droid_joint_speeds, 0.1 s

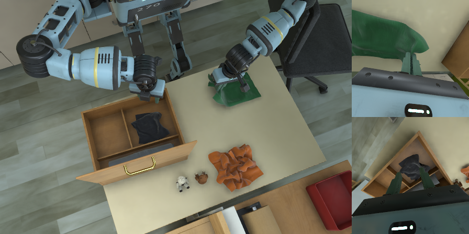R joints 136 40 -105 114 102 -82 -78, 453 -167 973, 1 -1 -100, 51 86 0, 47. L joints 125 37 -109 111 96 -63 70, 465 114 885, 0 -21 -98, -1 -98 21, 3. Torso joints 404. Base. Camera 902 -242 2017, -31 13 -94, 35 94 1

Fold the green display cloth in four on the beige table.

[0.00, 0.01, 0.00, 0.00, 0.00, 0.00, 0.00, 0.58, -0.08, 0.50, 0.12, 0.13, 0.16, 0.15, -0.43, 0.99, 0.000, 0.000, 0.000, 0.00]
